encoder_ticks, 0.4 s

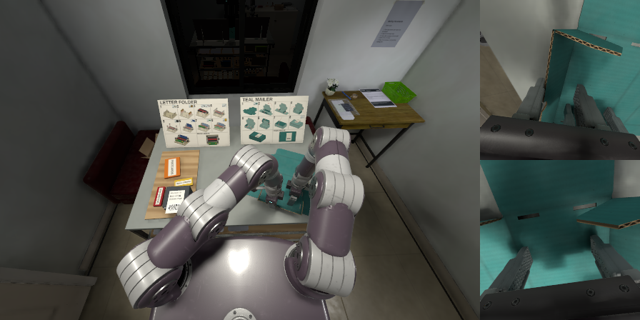R joints 16 58 22 91 0 9 -85, 416 -295 15, 0 0 -100, -93 37 0, 90. L joints -48 72 -7 91 18 17 -81, 368 -183 55, 3 -16 -99, 92 -37 9, 45. Torso joints 850. Base. Camera 12 -3 868, 61 -2 -79, -4 -100 0
2235,2711,2297,3085,2047,2148,1084,90,1503,2871,1966,3079,2252,2243,1124,45,850,0,0,2048

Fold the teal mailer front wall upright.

2236,2730,2298,3072,2048,2147,1080,91,1517,2882,1948,3032,2207,2292,1151,44,849,0,0,2048
